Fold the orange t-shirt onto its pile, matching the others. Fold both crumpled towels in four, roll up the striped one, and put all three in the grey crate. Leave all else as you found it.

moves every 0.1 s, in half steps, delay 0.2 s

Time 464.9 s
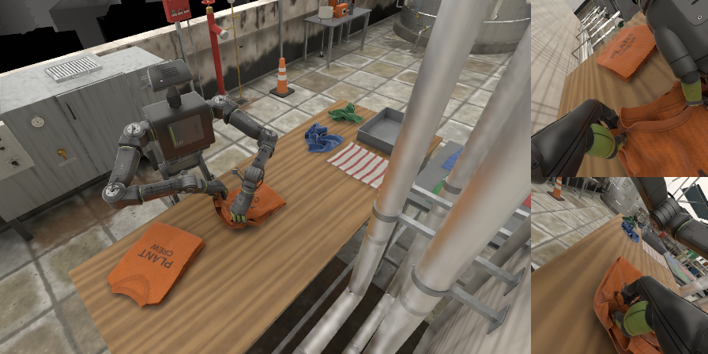C543 R435756497507599507576490564004t517543621i521563626m504563626r488559623l473558609e342712458 L467756464507600507565490575001t516457622i521440625m504441624r488446622l472445610e496713550

R521444526 L522444524e519470515
R518444524 L518444524
R516442520 L516444520
R512442518 L512442518
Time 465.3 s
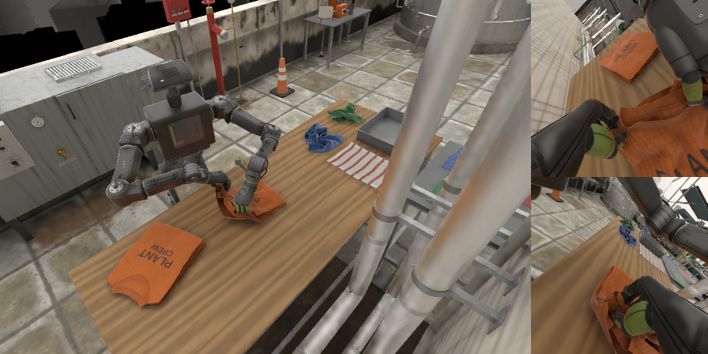C543 R440745502507600507576490564004t517543621i521563626m504562626r488559623l473558609e348707458 L472745469507600506565490576001t516457622i521440625m504441624r488446622l472445610e500708554

R510442514e517466497 L509442515
R507442512 L505442511
R503442507 L503442507
R499442504 L499442504
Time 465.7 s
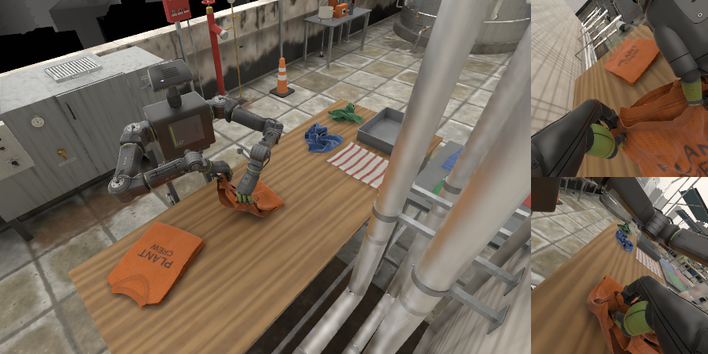C543 R442733505507600507576490564004t517543621i521563626m504562626r488559623l473558609e353701457 L474733472507600506565491575001t516457622i521440625m504441624r488446622l472445610e503703556

R498440503499500502500 L498442503499500502500
R498440503 L496442502
R498440503498500503500 L496440502498500503500
R496440502 L496440499e497468493
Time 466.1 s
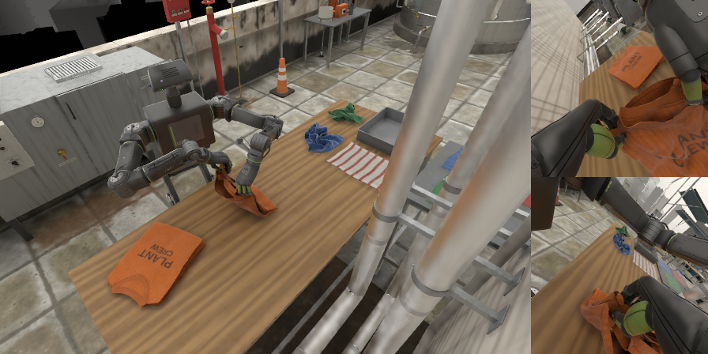C543 R443719506506600506577491564004t517543621i521563626m504562626r488559623l473558609e357692457 L474719473506600506565491576001t516457622i521440625m504441625r488446622l472445610e503696555

R496440499496500502500 L496440499496500502500
R494438498 L494440498
R492438497498500503500 L494440498499500502500
R491440496498500503500e503458507 L491438496498500503500
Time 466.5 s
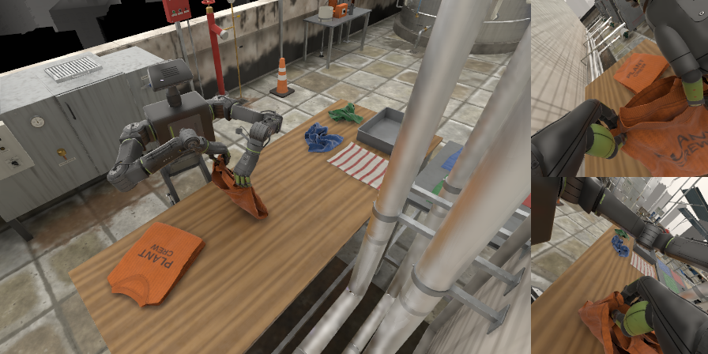C543 R442706505504600504577494564004t517543621i521563626m504562626r488559623l473558609e359684458 L474707473504600504565495576001t516457622i521440625m504441625r488446622l472445610e502689553

R489440495496500502500 L489440495496500502500
R487438494i499482494 L487440494496500502500
R486436493499500502500 L485436490
R483440489498500503500r500497499 L484440487499500502500
